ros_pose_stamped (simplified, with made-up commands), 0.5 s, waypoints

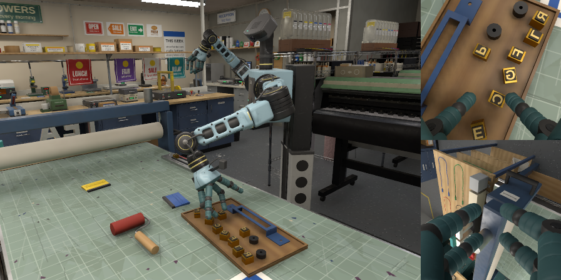R 420 -401 455, 52 -24 -82, -63 54 -56, 18, tips 19 -17 131, 19 17 131, -19 17 131, -19 -17 131. L 285 633 88, -47 31 -83, 56 83 -1, 112, tips 19 92 115, 19 -92 115, -19 -25 132, -19 24 131. Base. Camera 318 1440 514, 0 -97 -26, -100 1 -3
right_pose: {position: {x: 0.4200, y: -0.4011, z: 0.4547}, orientation: {x: -0.420, y: 0.856, z: -0.234, w: 0.190}}
right_gripper: {position: 0.0182}
right_thumb: {thumb_x: 0.0186, thumb_y: -0.0172, thumb_z: 0.1313}
right_index: {index_x: 0.0186, index_y: 0.0172, index_z: 0.1311}
right_middle: {middle_x: -0.0186, middle_y: 0.0172, middle_z: 0.1311}
right_ring: {ring_x: -0.0186, ring_y: -0.0165, ring_z: 0.1308}
left_pose: {position: {x: 0.2854, y: 0.6334, z: 0.0883}, orientation: {x: -0.279, y: -0.914, z: -0.082, w: 0.284}}
left_gripper: {position: 0.1117}
left_thumb: {thumb_x: 0.0186, thumb_y: 0.0921, thumb_z: 0.1152}
left_index: {index_x: 0.0186, index_y: -0.0921, index_z: 0.1153}
left_middle: {middle_x: -0.0186, middle_y: -0.0249, middle_z: 0.1317}
left_ring: {ring_x: -0.0186, ring_y: 0.0244, ring_z: 0.1314}
base: {forward: 0.0000, left: 0.0000, turn_left: 0.000}

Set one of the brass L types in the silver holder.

right_pose: {position: {x: 0.4200, y: -0.4009, z: 0.4548}, orientation: {x: -0.420, y: 0.856, z: -0.234, w: 0.190}}
right_gripper: {position: 0.0181}
right_thumb: {thumb_x: 0.0186, thumb_y: -0.0174, thumb_z: 0.1306}
right_index: {index_x: 0.0186, index_y: 0.0171, index_z: 0.1318}
right_middle: {middle_x: -0.0186, middle_y: 0.0171, middle_z: 0.1318}
right_ring: {ring_x: -0.0186, ring_y: -0.0157, ring_z: 0.1302}
left_pose: {position: {x: 0.2482, y: 0.7479, z: 0.0796}, orientation: {x: -0.478, y: -0.826, z: -0.152, w: 0.258}}
left_thumb: {thumb_x: 0.0186, thumb_y: 0.0925, thumb_z: 0.1155}
left_index: {index_x: 0.0186, index_y: -0.0921, index_z: 0.1146}
left_middle: {middle_x: -0.0186, middle_y: -0.0253, middle_z: 0.1317}
left_ring: {ring_x: -0.0186, ring_y: 0.0239, ring_z: 0.1317}
base: {forward: 0.0001, left: -0.0001, turn_left: 0.000}
